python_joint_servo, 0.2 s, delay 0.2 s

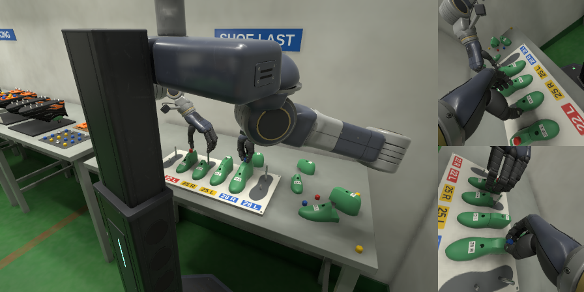R joints 38 71 -100 115 66 -53 5, 351 9 94, 0 0 -100, 27 96 0, 9, tips 15 35 124, 21 58 125, 4 59 125, -12 53 122, -28 55 109. L joints 92 80 -106 139 91 -55 -33, 250 156 130, -1 0 -100, -27 96 0, 60, tips 15 -9 125, 21 -84 125, 4 -84 125, -13 -85 122, -28 -87 109. Torso joints 592. Base. Camera -311 -438 545, 67 59 -45, 66 -75 0
right.servo_j([0.669, 1.240, -1.745, 2.006, 1.147, -0.918, 0.085])
right.gripper.move(0.009)
right.move_thumb(0.015, 0.035, 0.124)
right.move_index(0.021, 0.058, 0.125)
right.move_middle(0.004, 0.059, 0.125)
right.move_ring(-0.012, 0.053, 0.122)
right.move_little(-0.028, 0.055, 0.109)
left.servo_j([1.614, 1.402, -1.852, 2.425, 1.583, -0.953, -0.570])
left.gripper.move(0.060)
left.move_thumb(0.015, -0.009, 0.125)
left.move_index(0.021, -0.084, 0.125)
left.move_middle(0.004, -0.084, 0.125)
left.move_ring(-0.013, -0.085, 0.122)
left.move_little(-0.028, -0.087, 0.109)
torso.move(0.592)
base.move(0.000, 0.000, 0.000)

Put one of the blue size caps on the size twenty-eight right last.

right.servo_j([0.666, 1.250, -1.730, 2.012, 1.160, -0.928, 0.090])
right.gripper.move(0.019)
right.move_thumb(0.015, 0.029, 0.124)
right.move_index(0.021, 0.065, 0.125)
right.move_middle(0.004, 0.066, 0.125)
right.move_ring(-0.012, 0.061, 0.122)
right.move_little(-0.028, 0.063, 0.109)
left.move_index(0.021, -0.085, 0.125)
left.move_ring(-0.012, -0.085, 0.122)
left.move_little(-0.027, -0.087, 0.109)
